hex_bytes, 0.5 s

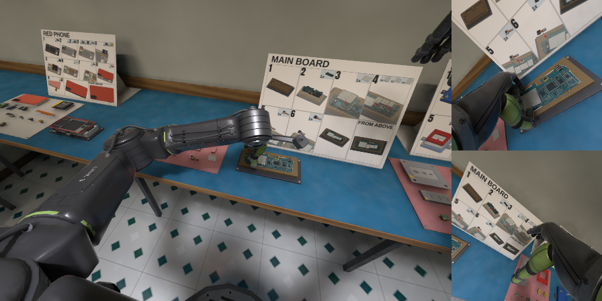R 384 117 340, 0 100 0, 27 0 96, 96, tips 15 -12 123, 21 106 124, 4 106 125, -13 107 122, -28 104 102. L 100 421 399, -3 100 1, -30 0 -96, 28, tips 16 -17 107, 16 -77 108, 6 -43 74, -10 -41 66, -22 -40 59. Base. Head 16 44. Camera 443, 0 70 72, 100 0 0

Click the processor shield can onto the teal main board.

80080080080080080000080080080080080080080080080080080080080080080082D7FD7E180B8438A9BE78067E17F98028127F780080080080080080080580C80A800800800800800
